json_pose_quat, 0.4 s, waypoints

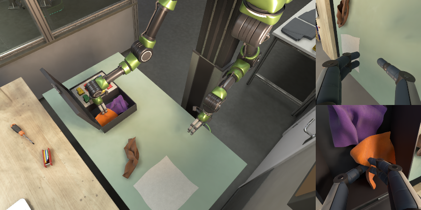R 589 -272 910, 0 35 -93, 0 93 35, 0, tips 0 -7 144, 12 7 146, -12 7 146. L 286 231 977, 67 0 -74, -74 1 -67, 40, tips 0 29 145, 12 -28 147, -12 -28 147. Base. Camera 841 476 2084, -39 -39 -83, -73 68 3
{"right": {"position": [0.589, -0.272, 0.910], "rotation": [0.001, -0.002, -0.984, -0.180], "gripper": 0.000, "thumb": [0.000, -0.007, 0.144], "index": [0.012, 0.007, 0.146], "middle": [-0.012, 0.007, 0.146]}, "left": {"position": [0.286, 0.231, 0.977], "rotation": [0.253, -0.657, 0.663, -0.254], "gripper": 0.040, "thumb": [0.000, 0.029, 0.145], "index": [0.012, -0.028, 0.147], "middle": [-0.012, -0.028, 0.147]}, "base": [0.000, 0.000, 0.000]}

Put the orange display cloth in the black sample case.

{"right": {"position": [0.587, -0.295, 0.890], "rotation": [-0.001, -0.002, -0.999, -0.050], "thumb": [0.000, -0.005, 0.143], "index": [0.012, 0.006, 0.146], "middle": [-0.012, 0.005, 0.144]}, "left": {"position": [0.286, 0.232, 0.978], "rotation": [0.256, -0.655, 0.663, -0.256]}}
